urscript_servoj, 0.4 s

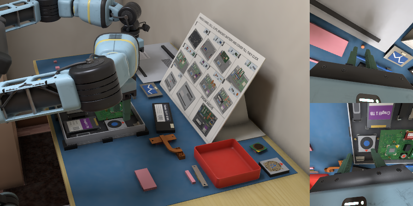R joints 136 26 -103 100 -78 81 60, 503 -92 74, 0 -1 -100, -21 98 -1, 56. L joints 124 34 -95 67 -87 88 50, 640 267 46, 0 1 -100, 27 -96 -1, 24. Torso joints 342. Base. Camera 230 -1154 734, 29 82 -50, 94 -33 1
servoj([2.3778, 0.4475, -1.8060, 1.7406, -1.3625, 1.4223, 1.0426]) # right
rq_move(126) # right
servoj([2.1698, 0.5865, -1.6523, 1.1776, -1.5169, 1.5404, 0.8658]) # left
rq_move(199) # left
set_torso([0.342])
set_base([0.000, 0.000, 0.0000])

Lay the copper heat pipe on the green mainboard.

servoj([2.3358, 0.5235, -1.7747, 1.6418, -1.3976, 1.4700, 0.3734]) # right
rq_move(156) # right
